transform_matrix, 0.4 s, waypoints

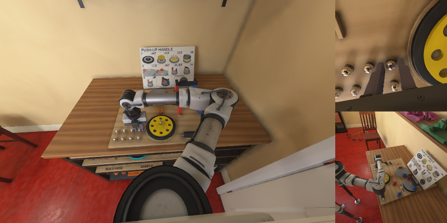R 604 130 35, 0 0 -100, 8 -100 0, 25. Base. Head -4 49. Camera 248 -6 575, 66 -5 -75, -7 -100 0
matrix: 0.997 0.078 -0.003 0.604 0.078 -0.997 -0.001 0.130 -0.003 0.001 -1.000 0.035; gripper: 0.025
base: 0.000 0.000 0.000
head: -0.071 0.848

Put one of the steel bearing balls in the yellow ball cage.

matrix: 0.997 0.078 -0.003 0.603 0.078 -0.997 0.000 0.130 -0.003 0.000 -1.000 0.033; gripper: 0.000
